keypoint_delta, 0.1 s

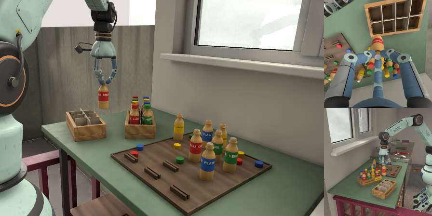R -220 154 946, 0 100 0, 17 0 99, 12, tips 0 -15 147, 13 7 146, -11 7 146. Base. Camera 382, 1 26 97, 100 -6 0

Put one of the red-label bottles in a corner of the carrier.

R455493530500500512496500489t500514493i483490490m517489489 B500500500
